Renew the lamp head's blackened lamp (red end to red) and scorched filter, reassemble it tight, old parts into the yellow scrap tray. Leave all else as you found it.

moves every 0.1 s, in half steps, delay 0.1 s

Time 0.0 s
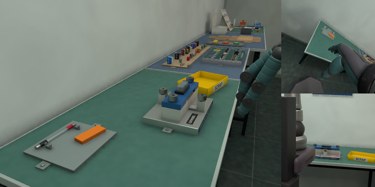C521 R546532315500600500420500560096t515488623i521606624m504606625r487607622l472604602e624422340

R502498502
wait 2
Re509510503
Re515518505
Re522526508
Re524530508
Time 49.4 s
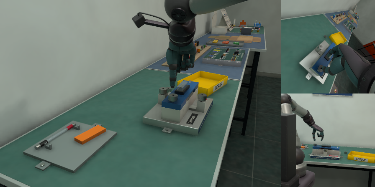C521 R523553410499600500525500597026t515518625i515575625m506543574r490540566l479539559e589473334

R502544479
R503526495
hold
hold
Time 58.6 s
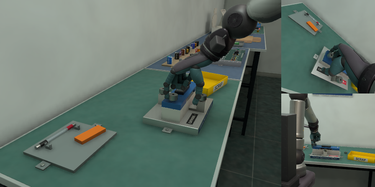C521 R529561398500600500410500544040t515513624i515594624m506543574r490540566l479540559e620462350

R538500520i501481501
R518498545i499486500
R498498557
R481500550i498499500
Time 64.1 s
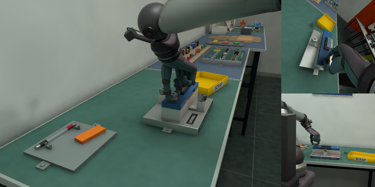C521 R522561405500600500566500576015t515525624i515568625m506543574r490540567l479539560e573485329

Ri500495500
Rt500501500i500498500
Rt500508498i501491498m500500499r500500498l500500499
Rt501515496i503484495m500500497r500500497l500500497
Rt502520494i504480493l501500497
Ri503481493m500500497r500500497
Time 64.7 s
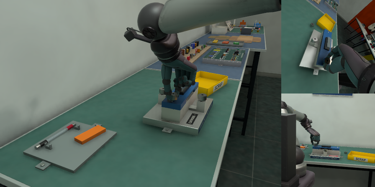C521 R522561405500600500565500576010t515528624i515564626m506543573r490540565l478540559e573485330

Rt502521493i503481493m500500497r500500497l501501498
Rm500500497l501500498
R502498500500488500500m500500497r500500497l500500498
R502496502500452500500t503520494m500500497r500500497l500500498
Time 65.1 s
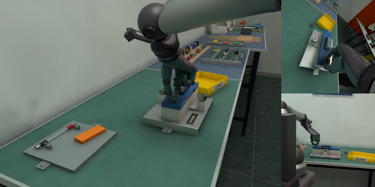C521 R522561405500600500565500576009t515529624i517564625m507543569r490540561l479540556e574485329

R502494502500414500500
R504492501500388500500m500500497r500501497l500501498
R504490499500380502500
R502492500500380502500
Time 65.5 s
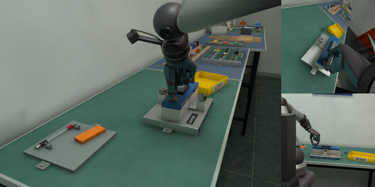C521 R522560406501600500520500598009t515529624i517563625m507543566r490541558l479541553e588474330

R502492500500382502500t503520493i501481493m500501498r500501498l500501498
R502492500500392502500
R502494500500400502500
R502494500500410502500t502519494m500501499r499502499
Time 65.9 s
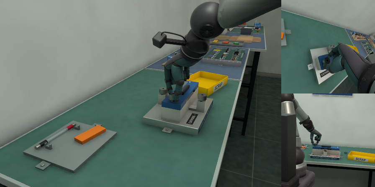C521 R522560406501600499460501591009t516529624i515564625m507544564r490542556l478542551e601467337

R502492500500416502500
R502492500500422502500
R502492500498424502500
R502494500498422502500
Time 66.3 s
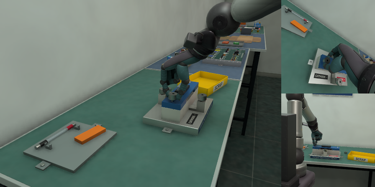C521 R522560406501600501416501554010t516530624i515565625m507545563r490543556l478542551e611464352

R502492500498420502500
R502492500498414502500
R502492500496400501500
R502492500496406501500
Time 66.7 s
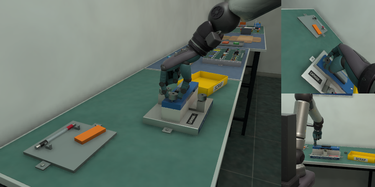C521 R522560406501600502400501507009t516530624i515565625m507545563r490543556l478542551e614466365

R502492500496438503500
R504492497496472503500
hold
hold
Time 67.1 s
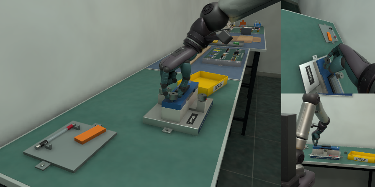C521 R522560406500600501404500472010t516530624i515565625m507545563r490543556l478542551e613468371

hold
R502492500498460498500
R502492498498420498500t501518494
R502494500498390498500e452552582
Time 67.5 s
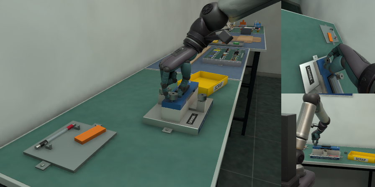C521 R522560406500600501408501461010t516530624i515565625m507545563r490543556l478542551e611470376

R504492499496382501500
R504492499498380500500
R504494499498386500500
R504494499498420500500
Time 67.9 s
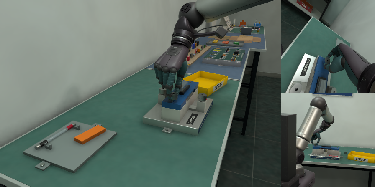C521 R522560406500600501448500415010t515530624i515565625m507545563r490543556l478542551e604478386

R504494499498460498500
R504492499500488498500
hold
hold
